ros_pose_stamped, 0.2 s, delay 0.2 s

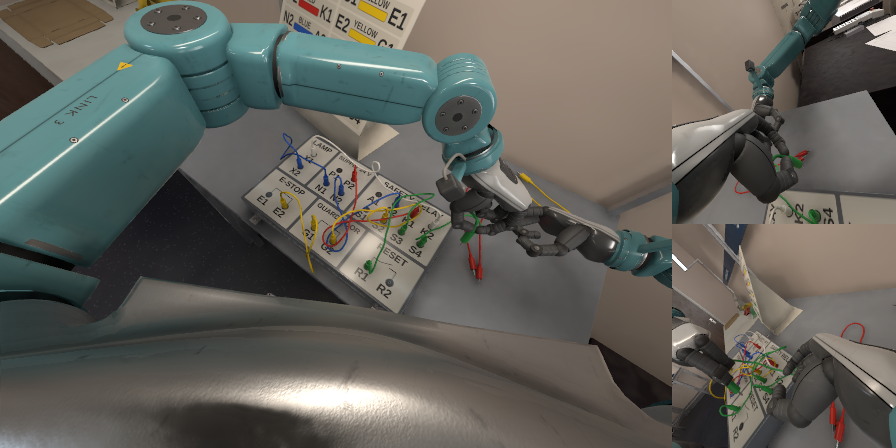R 328 -280 979, -29 93 -23, 92 21 -32, 9, tips 18 30 106, 17 65 108, 7 43 74. L 311 -194 1013, -22 -2 -98, -2 100 -2, 0, tips 18 -36 106, 20 -54 109, 6 -45 63. Base. Camera 125 9 1354, 44 6 -90, 14 -99 0
right_pose: {position: {x: 0.3283, y: -0.2801, z: 0.9787}, orientation: {x: -0.563, y: -0.548, z: -0.278, w: 0.553}}
right_gripper: {position: 0.0091}
right_thumb: {thumb_x: 0.0178, thumb_y: 0.0299, thumb_z: 0.1065}
right_index: {index_x: 0.0175, index_y: 0.0646, index_z: 0.1081}
right_middle: {middle_x: 0.0066, middle_y: 0.0434, middle_z: 0.0742}
left_pose: {position: {x: 0.3106, y: -0.1944, z: 1.0128}, orientation: {x: 0.009, y: -0.994, z: 0.011, w: 0.109}}
left_gripper: {position: 0.0000}
left_thumb: {thumb_x: 0.0178, thumb_y: -0.0359, thumb_z: 0.1063}
left_index: {index_x: 0.0199, index_y: -0.0539, index_z: 0.1086}
left_middle: {middle_x: 0.0064, middle_y: -0.0451, middle_z: 0.0632}
base: {forward: 0.0000, left: 0.0000, turn_left: 0.000}

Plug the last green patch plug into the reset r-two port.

right_pose: {position: {x: 0.3253, y: -0.2913, z: 0.9638}, orientation: {x: -0.523, y: -0.661, z: -0.193, w: 0.503}}
right_gripper: {position: 0.0090}
right_thumb: {thumb_x: 0.0175, thumb_y: 0.0296, thumb_z: 0.1071}
right_index: {index_x: 0.0174, index_y: 0.0644, index_z: 0.1080}
right_middle: {middle_x: 0.0061, middle_y: 0.0436, middle_z: 0.0739}
left_pose: {position: {x: 0.2794, y: -0.1505, z: 1.0043}, orientation: {x: -0.132, y: -0.989, z: 0.002, w: 0.062}}
left_gripper: {position: 0.0004}
left_thumb: {thumb_x: 0.0188, thumb_y: -0.0453, thumb_z: 0.1016}
left_index: {index_x: 0.0209, index_y: -0.0445, index_z: 0.1025}
left_middle: {middle_x: 0.0065, middle_y: -0.0444, middle_z: 0.0635}
